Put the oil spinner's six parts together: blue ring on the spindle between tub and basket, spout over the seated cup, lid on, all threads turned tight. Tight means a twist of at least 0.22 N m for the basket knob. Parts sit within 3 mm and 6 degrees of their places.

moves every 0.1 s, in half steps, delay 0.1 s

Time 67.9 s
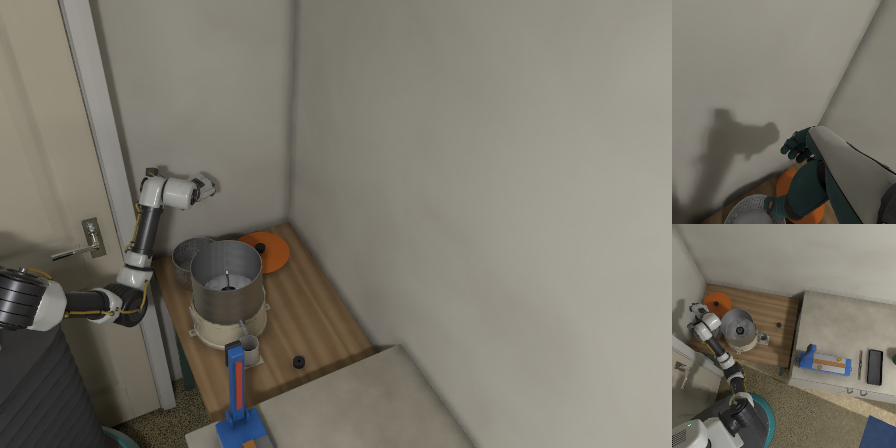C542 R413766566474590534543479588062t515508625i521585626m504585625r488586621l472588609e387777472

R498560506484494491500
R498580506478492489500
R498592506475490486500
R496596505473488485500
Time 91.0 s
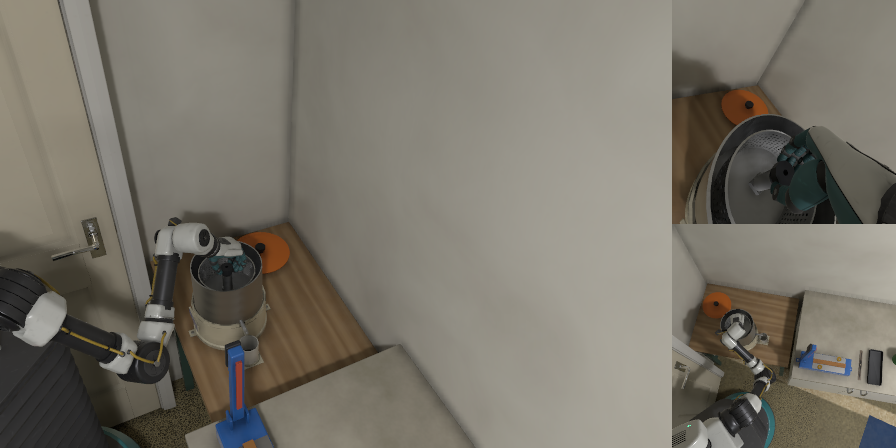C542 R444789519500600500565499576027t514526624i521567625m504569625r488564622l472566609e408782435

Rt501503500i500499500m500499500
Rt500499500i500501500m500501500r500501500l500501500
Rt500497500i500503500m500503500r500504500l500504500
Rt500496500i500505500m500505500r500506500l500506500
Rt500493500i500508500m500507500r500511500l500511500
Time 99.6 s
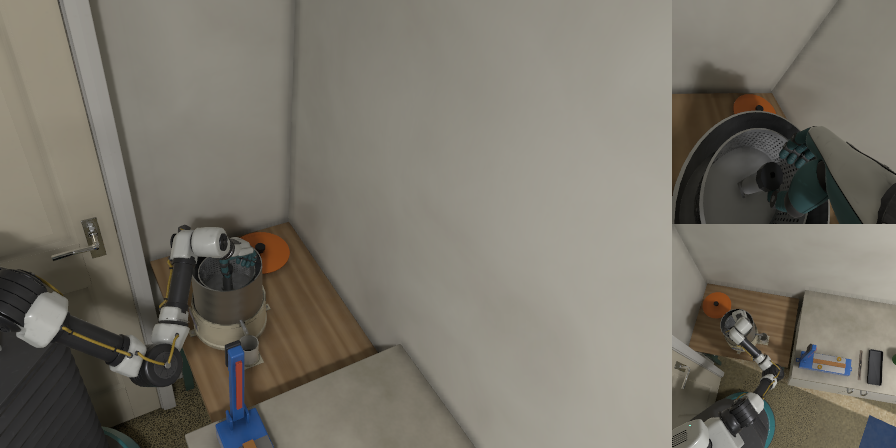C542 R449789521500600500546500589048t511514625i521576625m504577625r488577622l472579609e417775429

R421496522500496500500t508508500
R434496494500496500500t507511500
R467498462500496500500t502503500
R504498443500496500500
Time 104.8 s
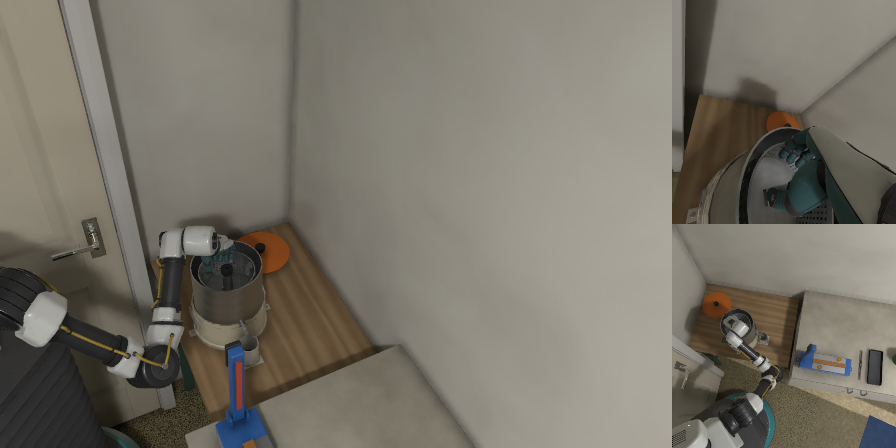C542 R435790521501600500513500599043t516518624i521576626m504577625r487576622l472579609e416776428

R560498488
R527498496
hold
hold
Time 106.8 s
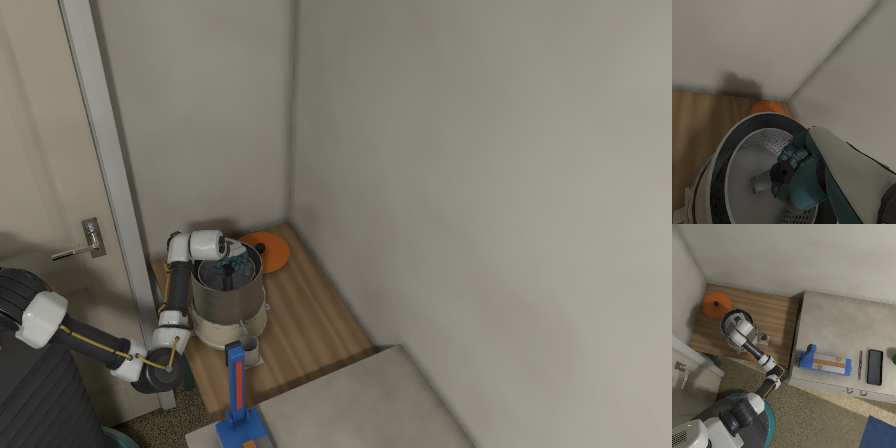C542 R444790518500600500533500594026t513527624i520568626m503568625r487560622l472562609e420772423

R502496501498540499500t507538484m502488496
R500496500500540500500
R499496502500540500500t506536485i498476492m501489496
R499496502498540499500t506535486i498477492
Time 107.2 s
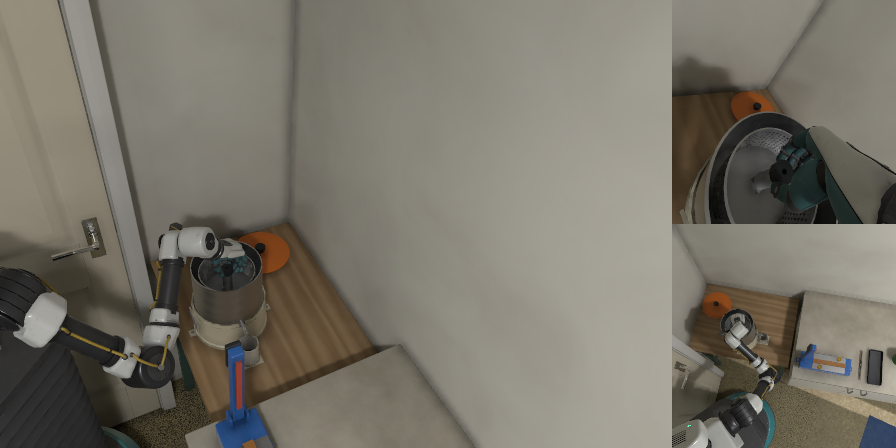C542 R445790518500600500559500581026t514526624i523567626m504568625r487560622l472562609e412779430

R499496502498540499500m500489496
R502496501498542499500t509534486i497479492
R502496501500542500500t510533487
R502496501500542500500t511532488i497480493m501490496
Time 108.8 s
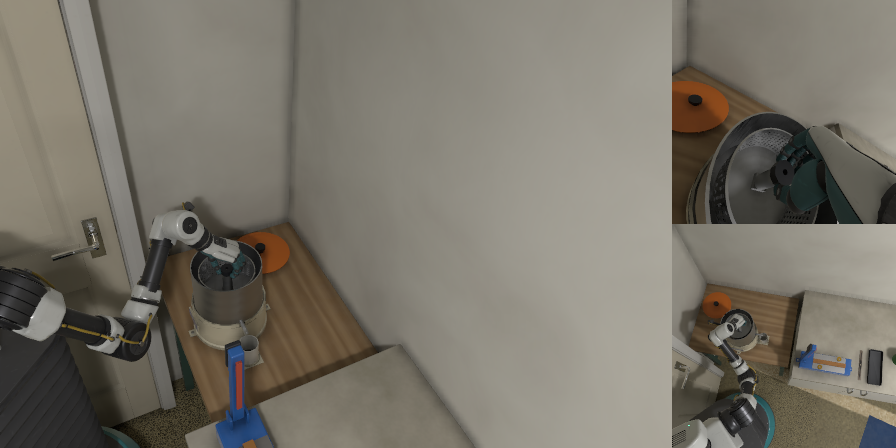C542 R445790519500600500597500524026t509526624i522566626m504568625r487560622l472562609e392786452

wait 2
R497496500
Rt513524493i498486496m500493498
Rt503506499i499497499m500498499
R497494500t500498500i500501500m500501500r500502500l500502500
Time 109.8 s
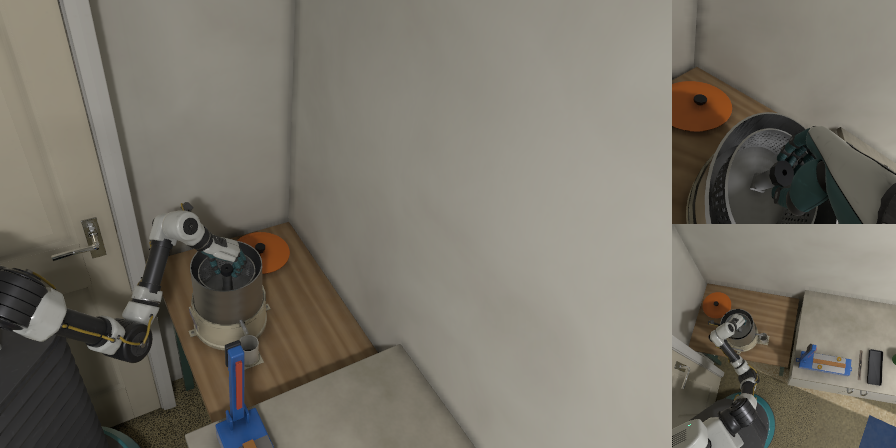C542 R445789519500600500596500529035t511521624i522570626m504572625r487565622l472567609e393786452

R497486497498502496500t502496500i499505499r500511500l501510500
R497476500501502493500t501501500r500506500l501504500
R497460510501500490500t501502500
R499444523505502488500
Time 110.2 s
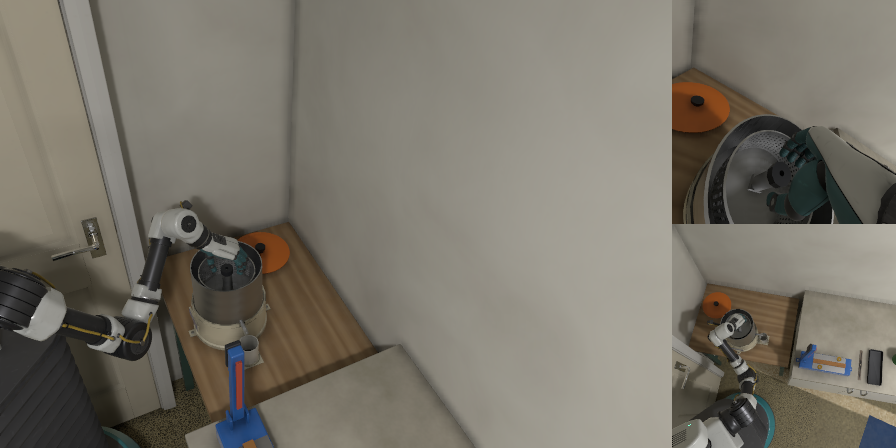C542 R445787519502600500596498528052t514513624i521579625m504580625r487579622l472582609e392786453

R503438542509506489500
R511442562513508490500
R515454584519510493500
R518468596524512497500
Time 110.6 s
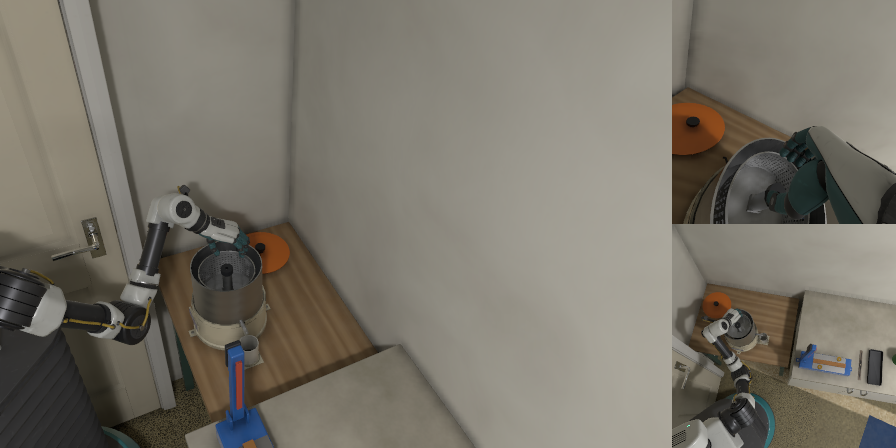C542 R446776528509599505596490525051t515514624i521580625m504580625r487579622l472582609e390781464

R517484604524512499500
R517496606523510501500
R517510606521510500500
R516520608524510499500
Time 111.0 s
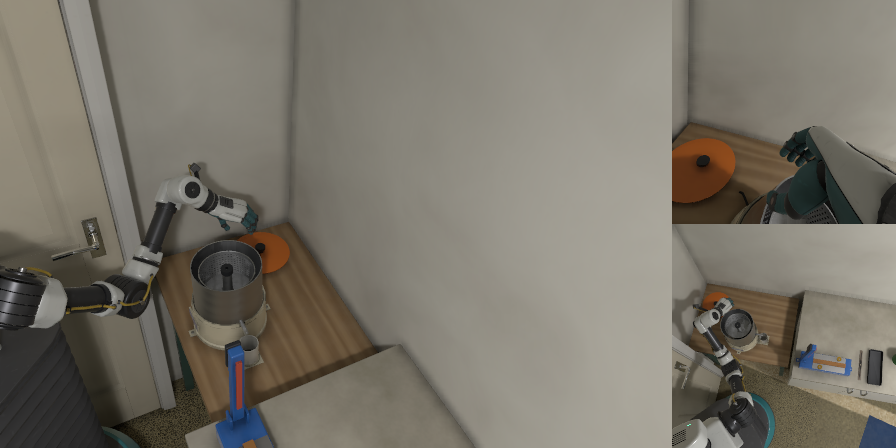C542 R451773549511597519598486515051t515514624i521580625m504580625r487579622l472582609e388772477

R514528607524508499500
R511528601526506501500
R510526590523504501500
R508522575523502501500
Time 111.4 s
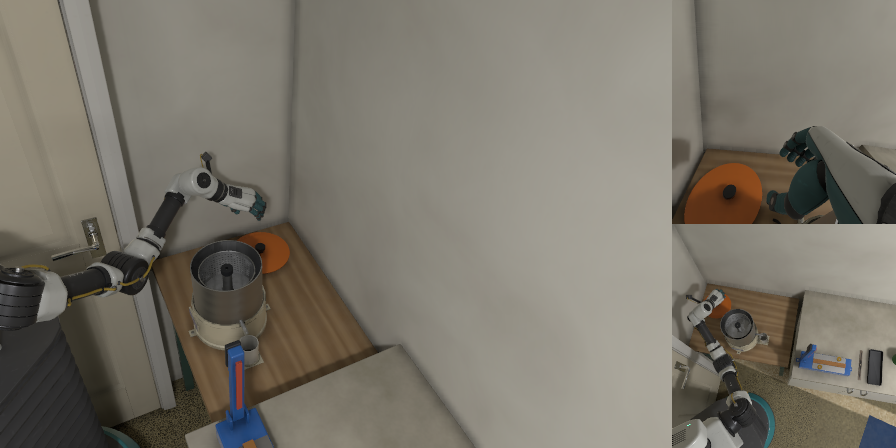C542 R454778572512593534599485507051t515514624i521580625m504580625r487579622l472582609e386762486

R504516554517500501500
R501510533512500502500
R500502513
R499498502
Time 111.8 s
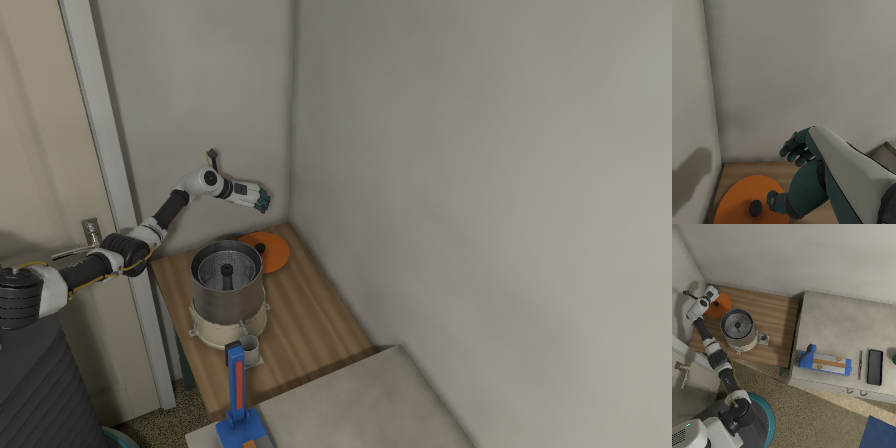C542 R456782585511589544599485505051t515514624i521580625m504580625r487579622l472582609e386753492

R497496497501500498500
hold
R497498497
R500502497
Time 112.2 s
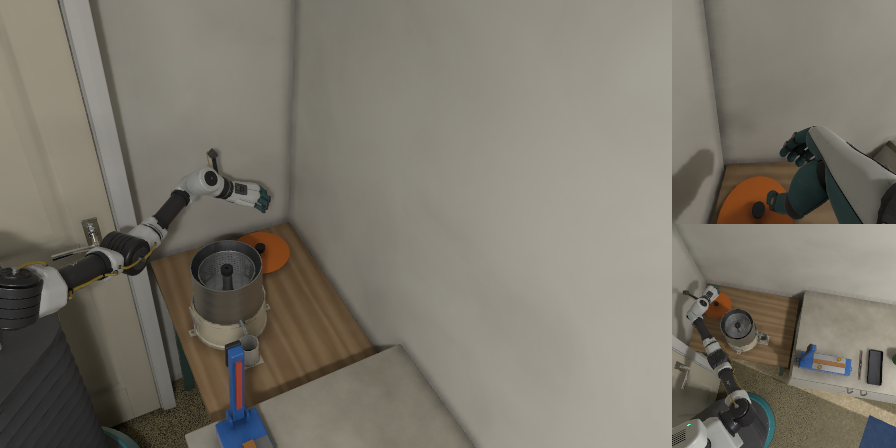C542 R456782585511589545599485504051t515514624i521580625m504580625r487579622l472582609e386752492

R500510497e502512501
R497522497e503528503
R497538497e502544501
R496544499e502548501
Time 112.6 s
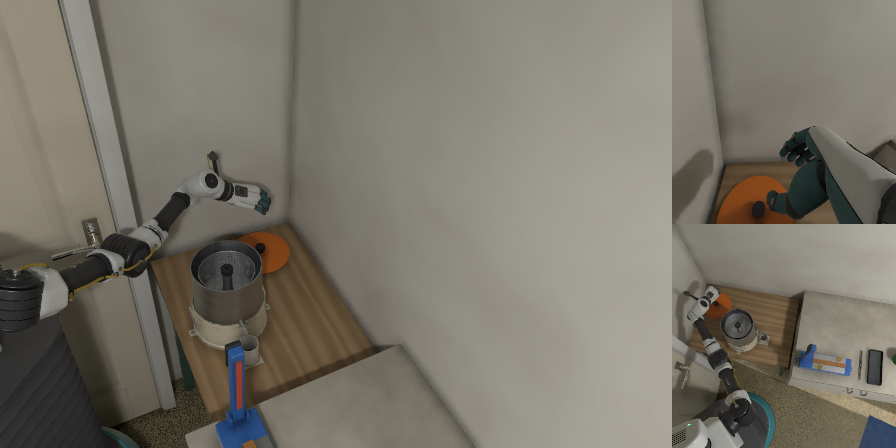C542 R456785585512589545599485504051t515514624i521580625m504580625r487579622l472582609e387755492

R498548499e502550501
R497544497e503550503
R497538497e503548503
R497532497e502544504
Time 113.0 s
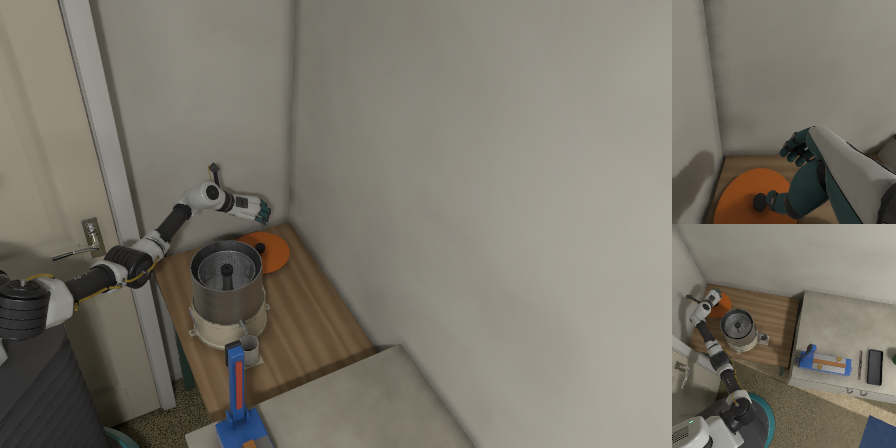C542 R456796585511589545599485504051t515514624i521580625m504580625r487579622l472582609e387766492

R497530497e503544505
R498534499e503546505
R498536499500500500500e503548505
R497536497e503550505
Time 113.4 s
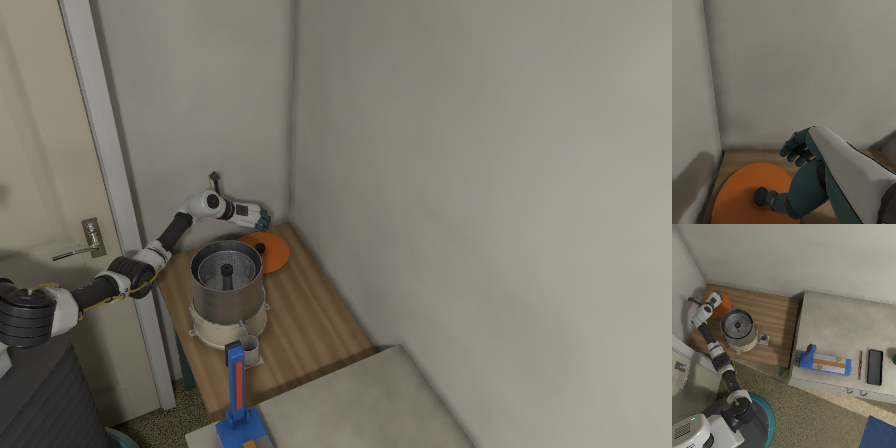C542 R456803585512589545599485504051t515514624i521580625m504580625r487579622l472582609e387776492

R497534497e502550504
R497536497e502550504
R497534497e503550505
R497534497e503550505
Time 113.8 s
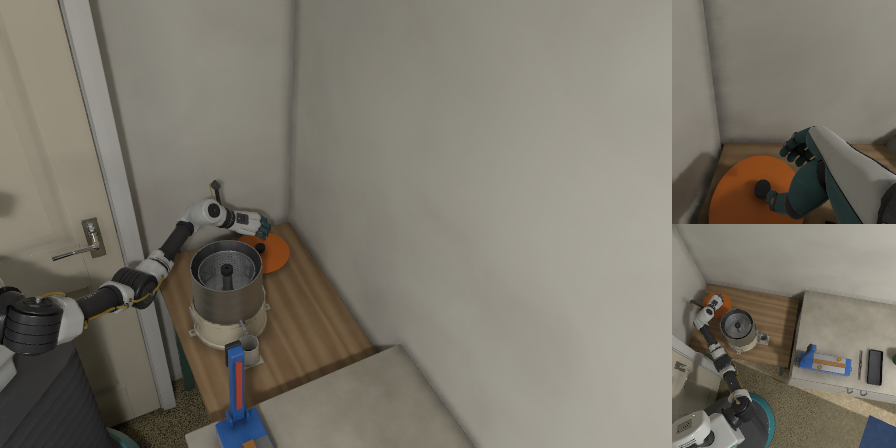C542 R456811585511589545599485504051t515514624i521580625m504580625r487579622l472582609e387787492

R498536499e503550505
R498534499e503552505
R498534499e503554505
R497534497e503556505
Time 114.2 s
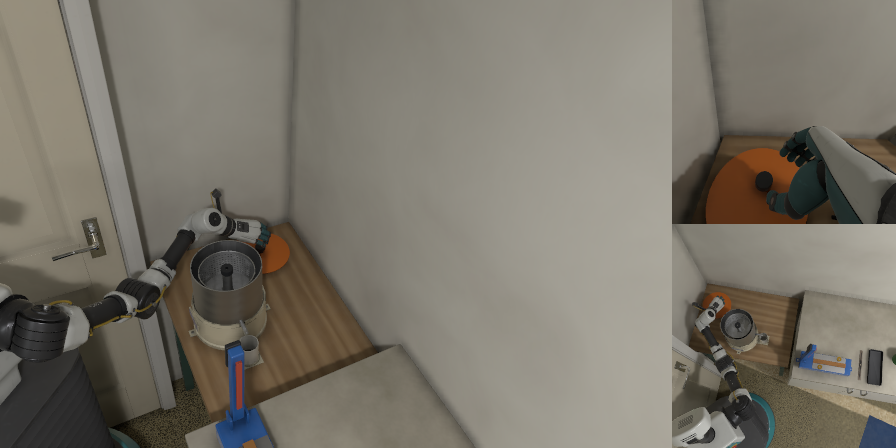C542 R456820585511589544599485504051t515514624i521580625m504580625r487579622l472582609e387798493

R497532497e503554505
R497522497e504552508
R497510497e504540508
hold
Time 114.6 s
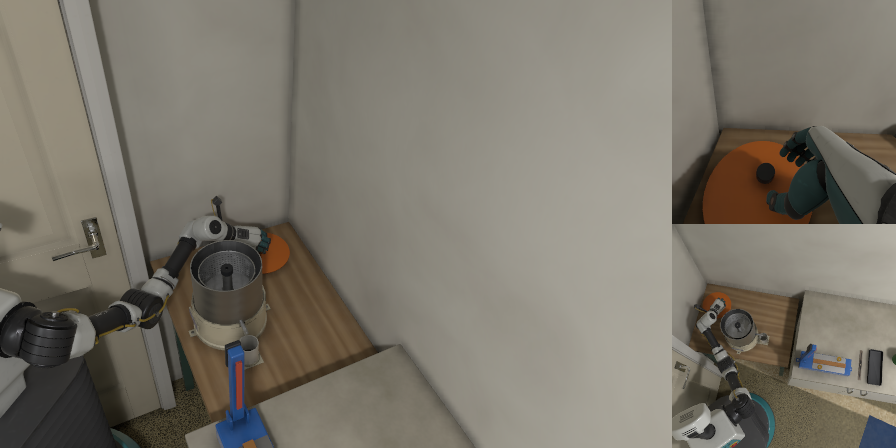C542 R456828585511589545599485504051t515514624i521580625m504580625r487579622l472582609e388809494

R497490500
hold
R497500497
hold
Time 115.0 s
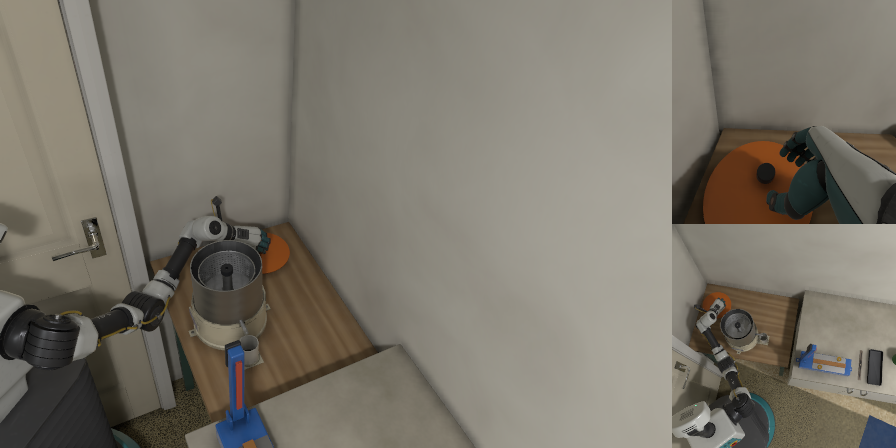C542 R456827585511589545599485504051t515514624i521580625m504580625r487579622l472582609e388812494

hold
R497500503500502500500
R498498509501504498500
R501498514
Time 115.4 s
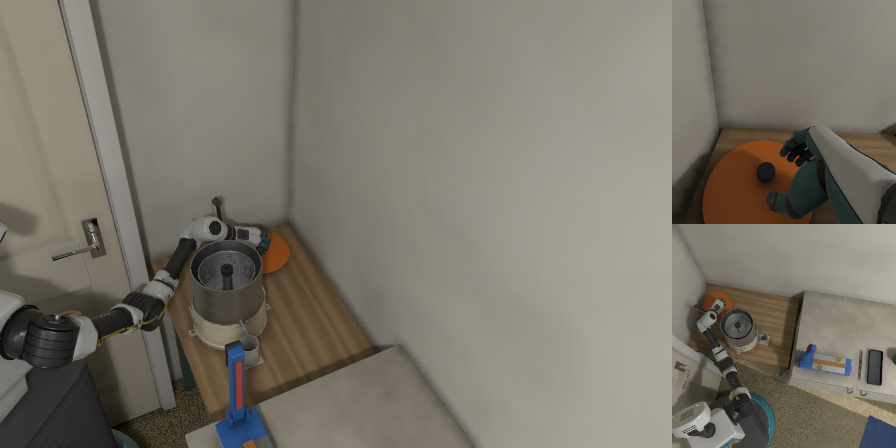C542 R456828585511589545599485504051t515514624i521580625m504580625r487579622l472582609e388812495

R507498516
R513500516500498500500
R515498513501496498500
R512500508500496500500
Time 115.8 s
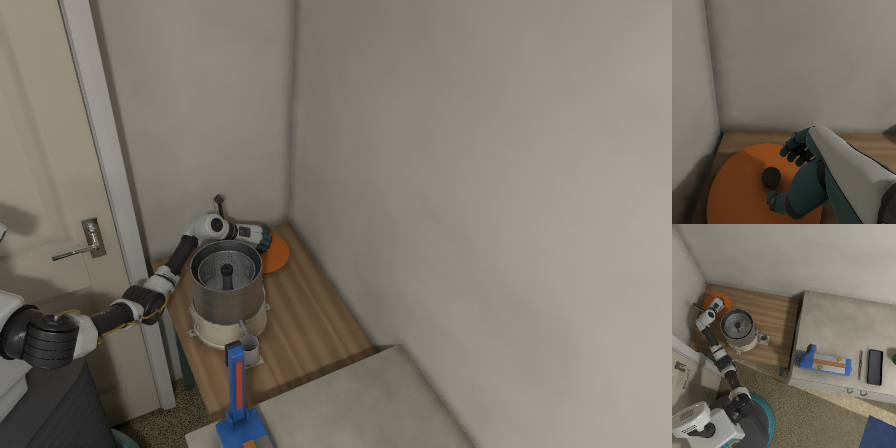C542 R458828589512588545599485503051t515514624i521580625m504580625r487579622l472582609e389808497

hold
hold
hold
hold
hold
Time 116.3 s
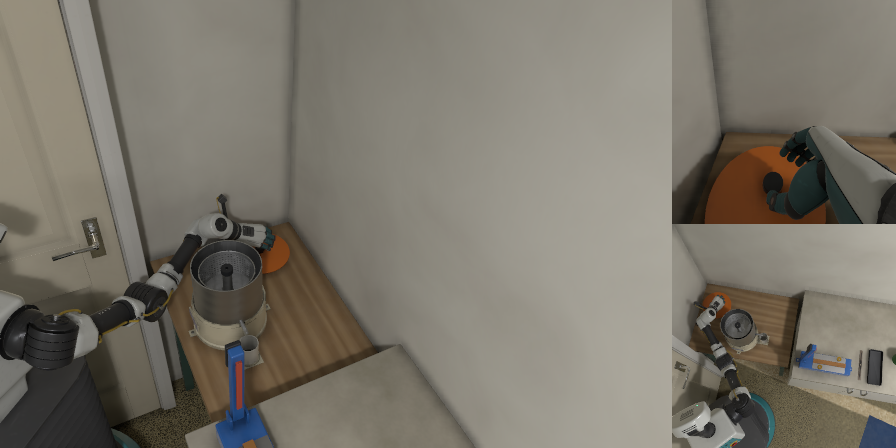C542 R459828590511588545599485505051t515514624i521580625m504580625r487579622l472582609e390806498

R496496499
hold
R496496499
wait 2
R497504500
R499512502501498498500
R499524504
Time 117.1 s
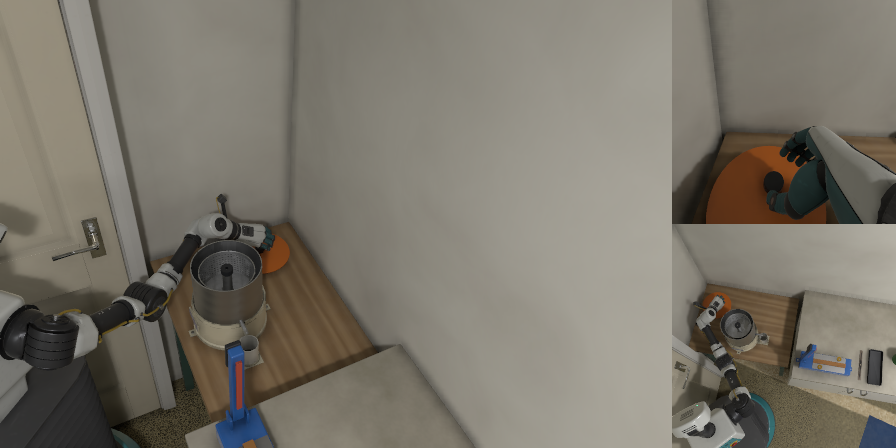C542 R459828590512588545599485505051t515514624i521580625m504580625r487579622l472582609e390806498

R500530506
R500530506498500499500
R500526506
R499518504
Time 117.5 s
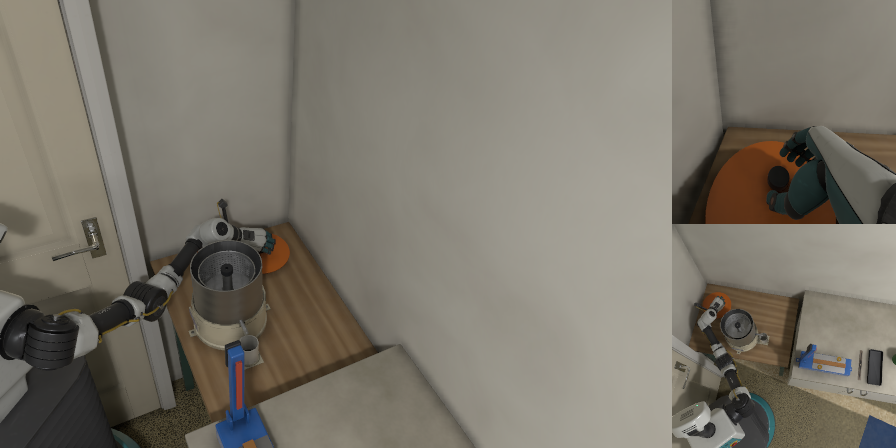C542 R460835592512588545599484506051t515514624i521580625m504580625r487579622l472582609e390805498

R499508502
hold
hold
hold
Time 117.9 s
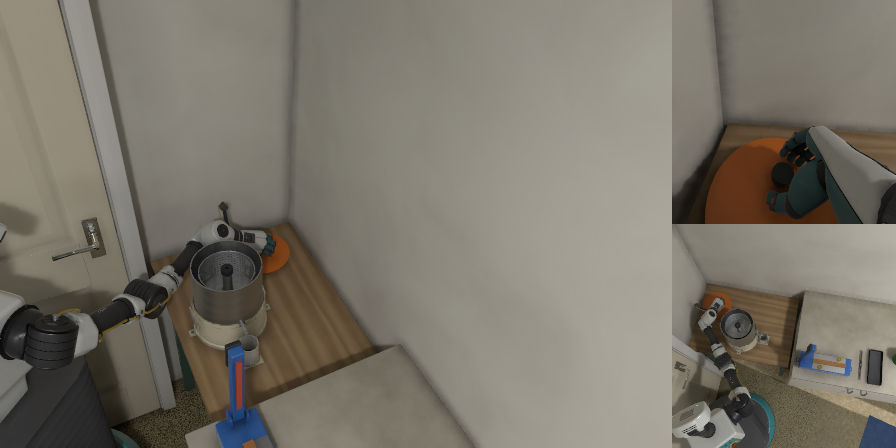C542 R460838593512588545599484506051t515514624i521580625m504580625r487579622l472582609e390804499

hold
hold
R498496496
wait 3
Rt500512500i500488500m500488500r500488500l500489500
hold
Rt500511500i500488500m500487500r500487500l500490500
Ri500496500m500494500r500494500
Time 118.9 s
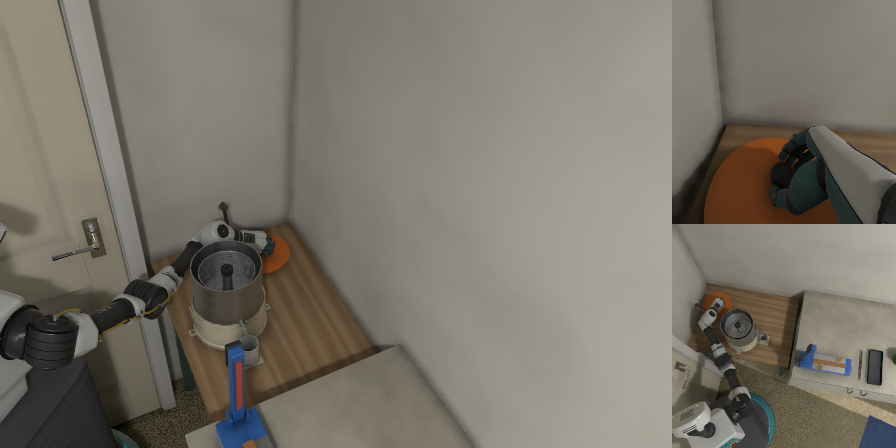C542 R460838592512588545599484506038t515520624i521573625m504573626r487573622l472575610e390804499

Rt501504499i500499500m500499499l500495500
Rt501514496i500495498m501497498
Rt502523493i499489497m501494497
Rt502524492i499488496m501493497
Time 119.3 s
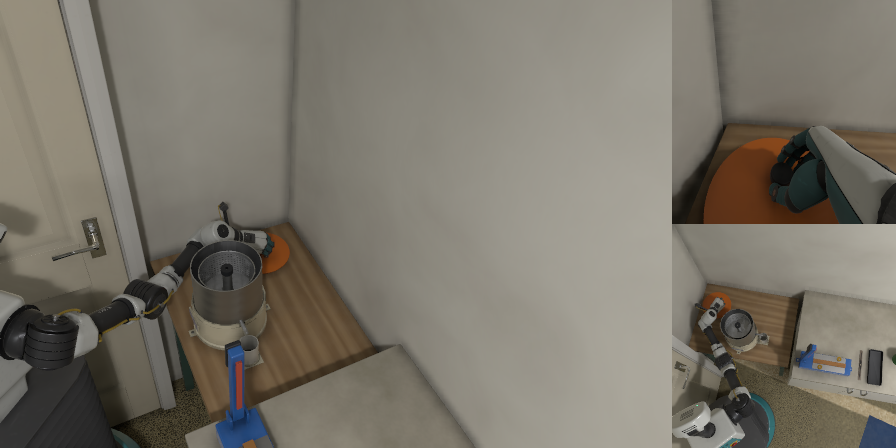C542 R460838592512589545599484506028t515525624i521568625m504569626r487564622l472566610e390804499

R497490497t502521494m500491497r500498500l500498500
R497482495t501516496i500490498m500492498
R496462492496500502500
R495442488490502502500
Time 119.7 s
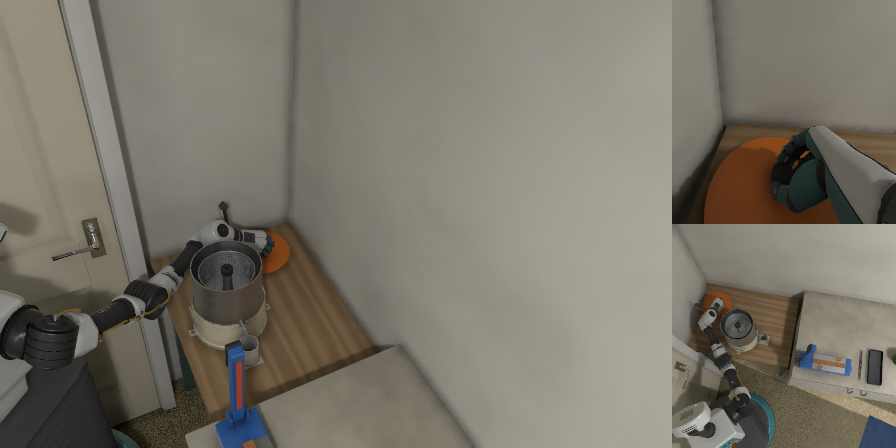C542 R460837592512589545599484506028t515526624i521568625m504569625r487563622l472565610e390804499

R493418481486504504500t501518495i499490497
R489406475483506504500t502520494i499489497m501491497
R492392475483506504500t502523493i499487497
R491386479486504504500t502524492i499487496m501490496
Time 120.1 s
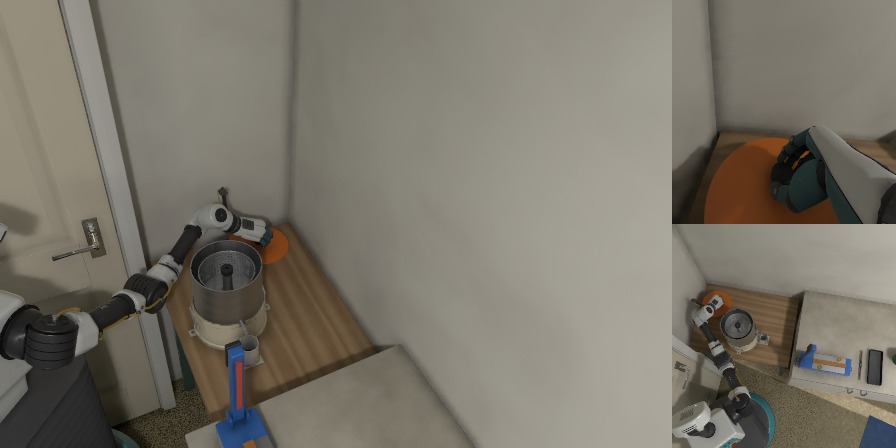C542 R459821588510593535599487504027t515526624i522567625m504569626r487562622l472564610e390800501

R494382485490500502500t502525492i499486496m501489497r500499500l500499500
R498382490496494502500
R505380494499488502500
R511382496500482503500
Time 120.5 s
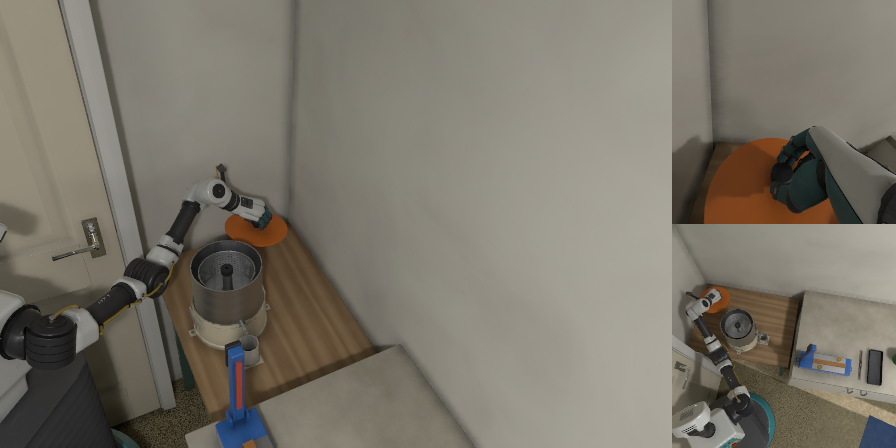C542 R459798586508595530599490506027t515526624i522567625m504569626r487562622l472563610e391789505

R518384491502474504500
R527390484503466505500
R535400472503458505500
R539412457502452507500
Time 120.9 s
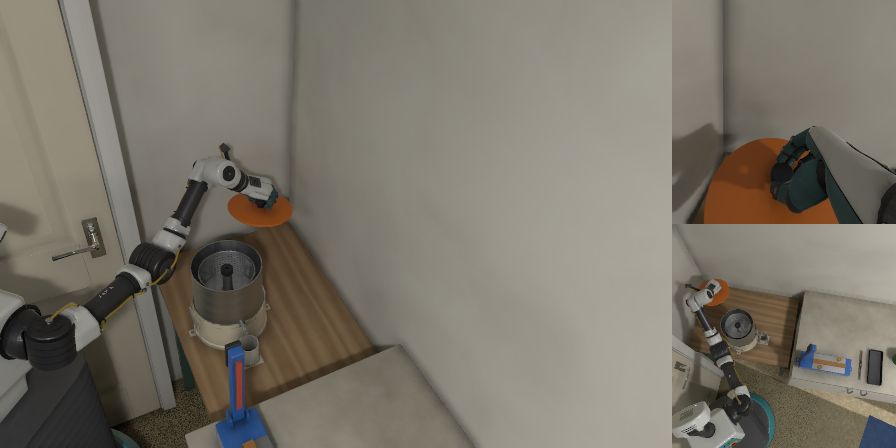C542 R463776584498595532596493526027t515526624i522567625m504569626r487561622l472563610e397775506

R539426441504448508500
R537436429504446508500
R530452418504446508500
R524462407504446508500
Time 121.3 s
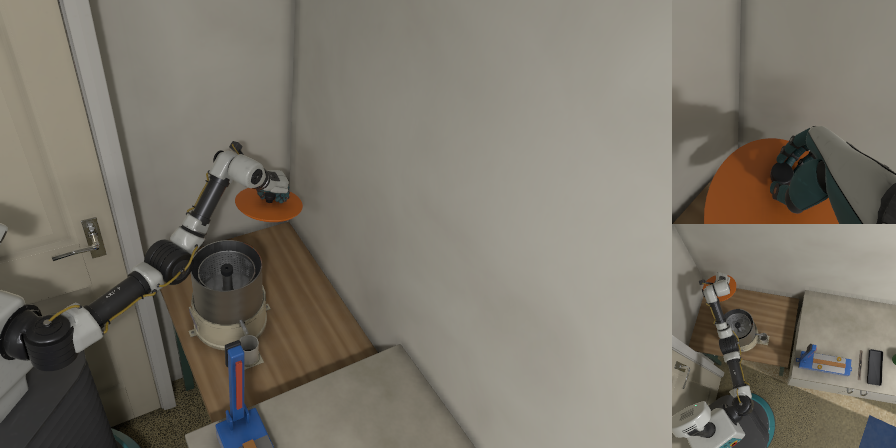C542 R471763572481594530581497559027t515526624i522567625m504569626r487561622l472563610e410766499

R516476398504448508500
R507488393502452507500t503524492m500484494r500498500l500498500
R494504393502456507500
R477514397502460507500
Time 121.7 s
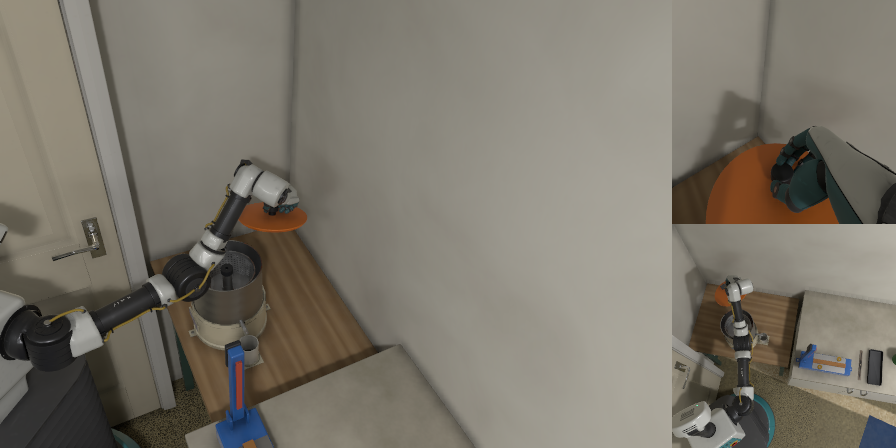C542 R473759551467592523555499583024t516528624i522564625m503570627r487560622l472562610e424765487

R459516403502462507500
R443514410502462507500
R430508419502460507500
R422502428504456508500
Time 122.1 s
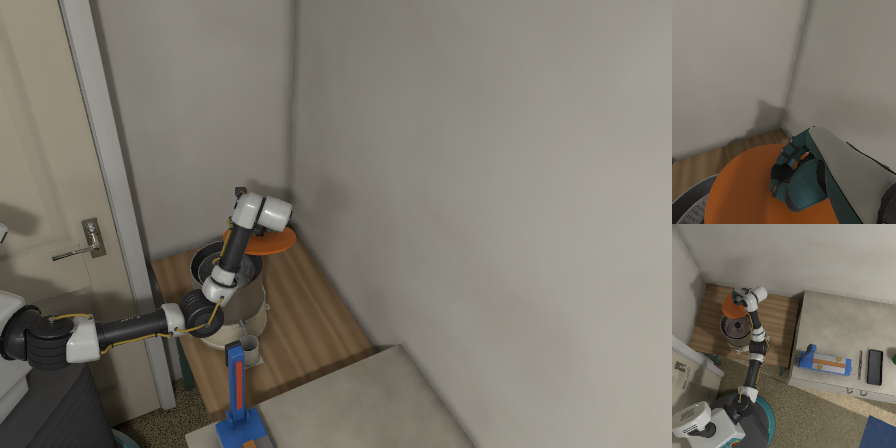C542 R465762532459590514530498595024t517528624i522564625m503569627r487559622l472561610e436776468

R426500442505452510500t500524492
R434504454508450506500
R445512469513450503500
R457520479516454500500
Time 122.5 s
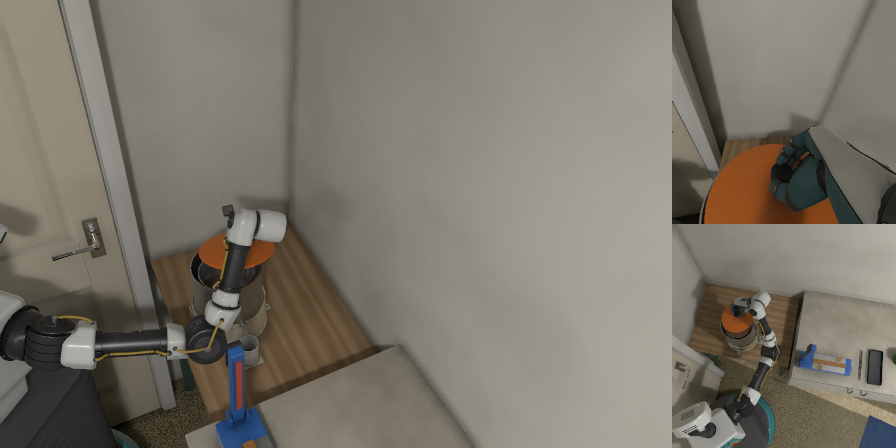C542 R451763520453588504497494600024t516528624i522564625m503569627r487559622l472561610e441779451

R468528488516462500500
R477532493513472500500
R484528497507482501500t499524492m502484493
R491520498503492500500
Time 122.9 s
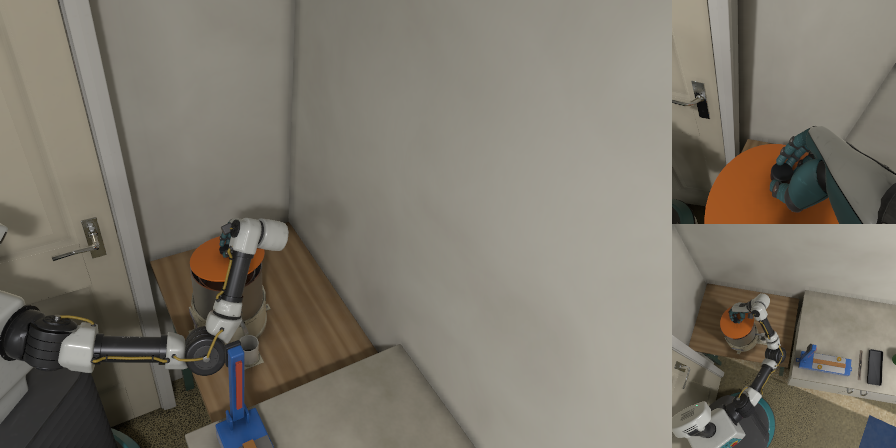C542 R445769518453588501472485595024t516528624i522564625m503569627r487559622l472561610e442781444

R496512499
hold
hold
hold
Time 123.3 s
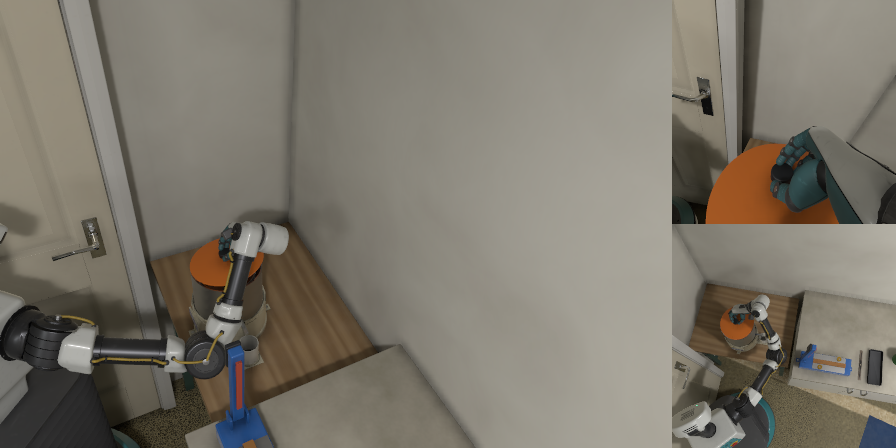C542 R445772518453588500470484594024t515528624i522563625m503569627r487559622l472561610e443782441

hold
hold
R497496500
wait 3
R497496497502500501500
R497498497503500505500
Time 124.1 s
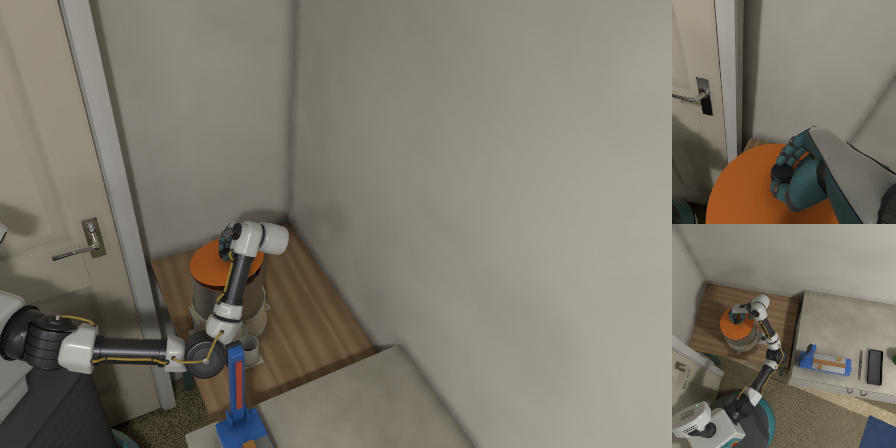C542 R445772518453588500470484594024t515528624i522563625m503569627r487559622l472561610e442782442

R500500497505500510500
R501502496507500514500
R501502496507500514500
R501504496507500514500
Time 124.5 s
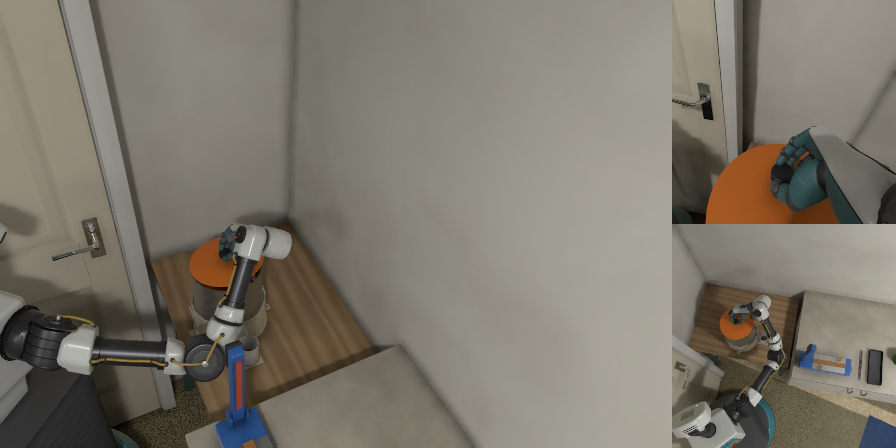C542 R445773518448585503471479594024t515528624i522563625m503569627r487559622l472561610e443781439

R500504497504500511500t499524492i499491497m502483492
R500506497502500507500
R497506497
R497506497
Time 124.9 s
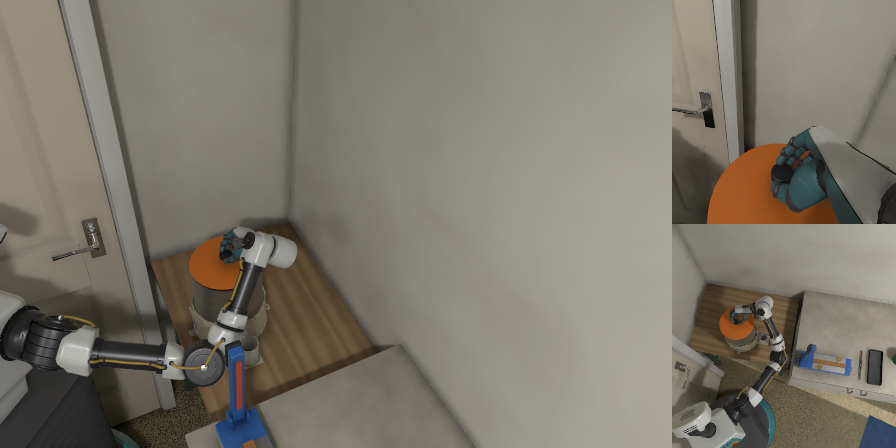C542 R445774518441581505473474593024t514527624i522563624m504570626r487559622l472561610e443781435

R497506497
R497508497
R497508497
R496508499t502524492i498492498
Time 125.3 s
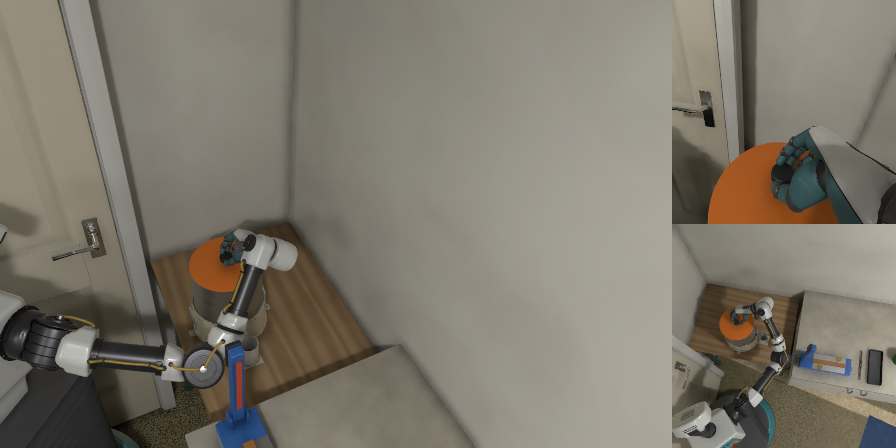C542 R445776518441580506473474593024t514527624i522563624m504570626r487559622l472561610e443781434

R497502500
hold
hold
Rt500512497i499496499m500491497
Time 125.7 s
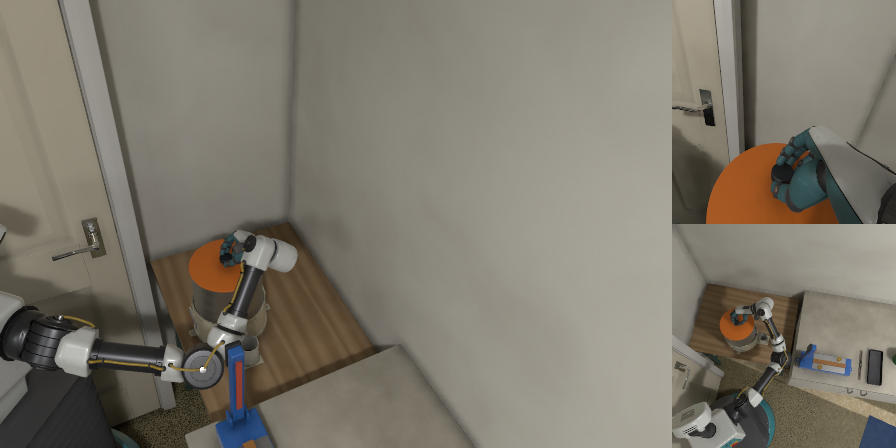C542 R445777518441580505473474593024t514527624i521563625m504570626r487559622l472561610e443781434

R497500500t499500500i501500500m500499500
Rt500498500i500502500m500502500r500502500l500502500
R496498499t500496500i500505500m501504500r500505500l500505500
R496496499t500490500i499512501m501510499r500511500l499514500
R497494497t500485500i499520501m500514499r500516500l500518500
R498490499501500498500t501489500i499516500m500507499
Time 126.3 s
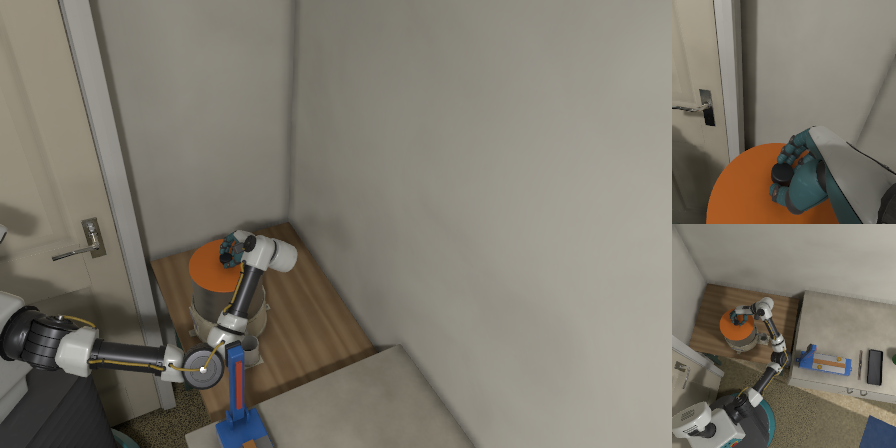C542 R445777518441581505473474593035t514522624i521569625m504575626r487565622l472568610e443781434

R500484497503500500500t501495500i500506500r500511500l501509499
R503468497506500500500m500498500
R507452495506500500500t500501500
R508436496507500498500i500499500
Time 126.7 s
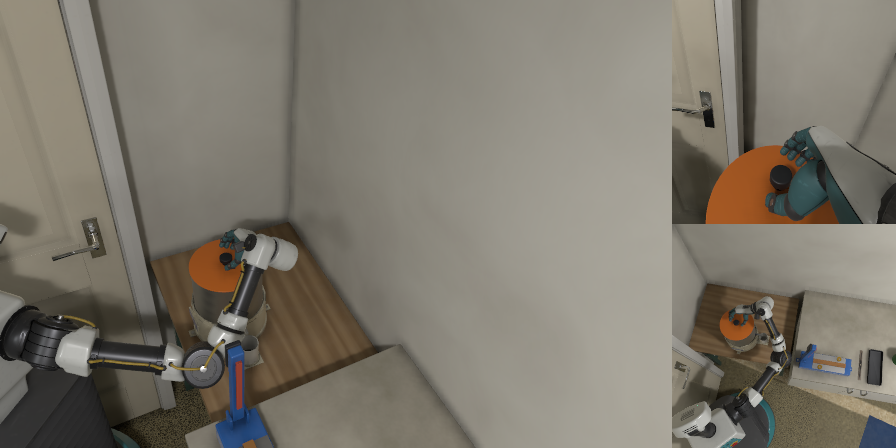C542 R446774518441581507473472592056t515511624i521582625m504583625r487581622l472583609e443781434

R510430498508500499500
R508432496508500499500
R507442495507500498500
R504456495
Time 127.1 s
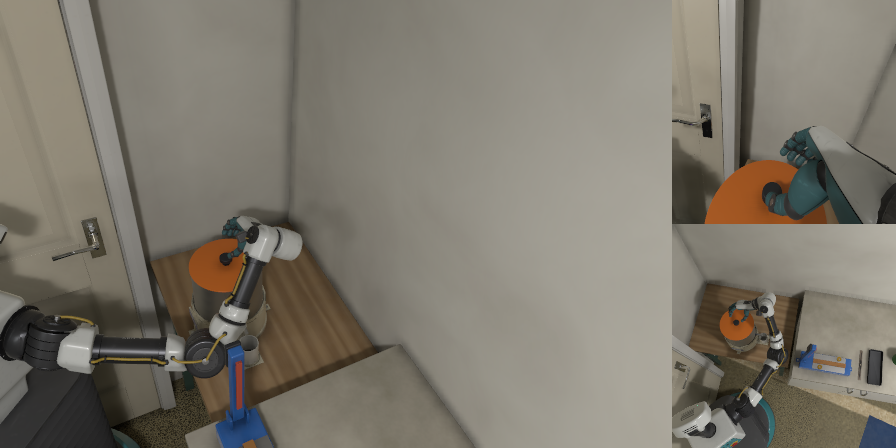C542 R448762517442580511473468591054t515512624i521582625m504582626r487582622l472584609e443778441

R501470498503500500500
R498484499
hold
R497496497
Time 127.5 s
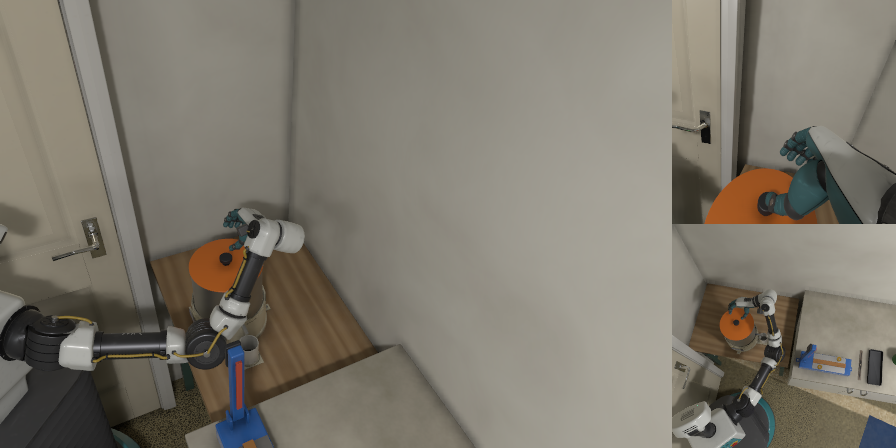C542 R450755517442580513473466590054t515512624i521582625m504582626r487582622l472584609e443776445

hold
hold
hold
hold
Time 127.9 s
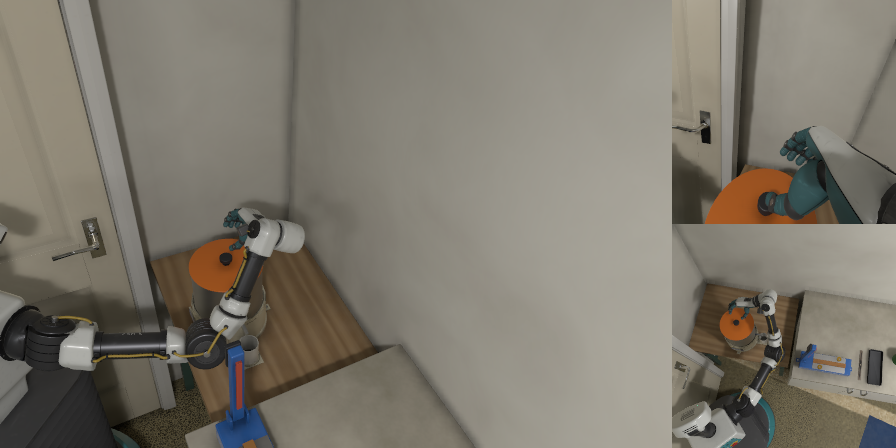C542 R450755517442580513473466590054t515512624i521582625m504582626r487582622l472584609e443776445

hold
hold
hold
hold
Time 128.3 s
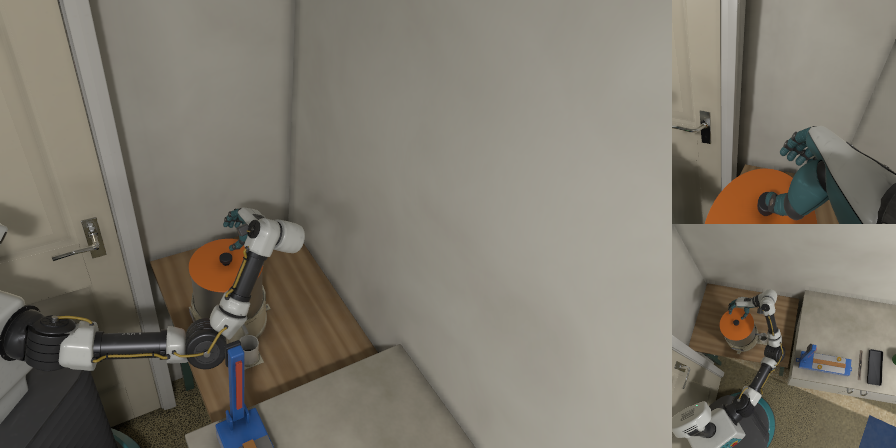C542 R450755517442580513473466590054t515512624i521582625m504582626r487582622l472584609e443776445

done
